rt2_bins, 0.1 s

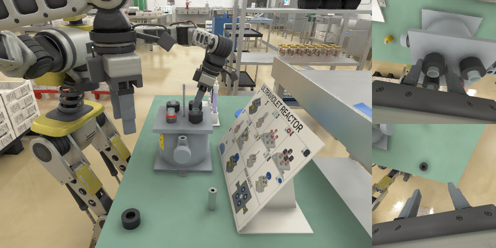R 420 -380 331, 0 0 -100, 71 -71 0, 58. L 447 50 200, -34 -6 -94, 16 -99 0, 47. Base. Camera 641 -725 523, -26 85 -45, 96 29 1

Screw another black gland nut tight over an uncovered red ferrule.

0 128 128 128 128 128 128 121 128 127 128 128 128 84 170 128 128 128
